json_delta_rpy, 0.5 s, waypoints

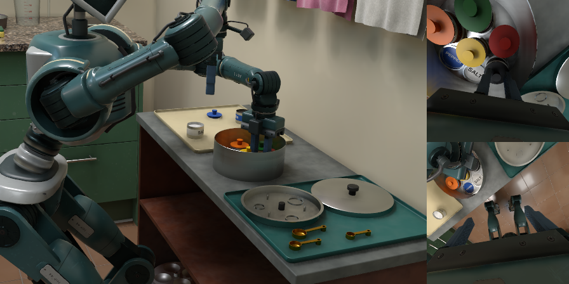R 352 8 1038, 0 0 -100, 0 -100 0, 110. L 499 84 819, 1 0 -100, 79 -62 1, 27. Base. Camera 353 -1499 1441, 1 94 -35, 100 1 6

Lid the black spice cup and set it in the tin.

{"right": {"position": {"x": 0.0, "y": 0.2, "z": 0.0}}, "left": {"position": {"x": -6.7, "y": 21.2, "z": 44.4}, "rotation": {"roll": 0.0, "pitch": 0.1, "yaw": 0.0}}, "base": {"forward": 0.0, "left": -0.1, "turn_left": 0.0}}
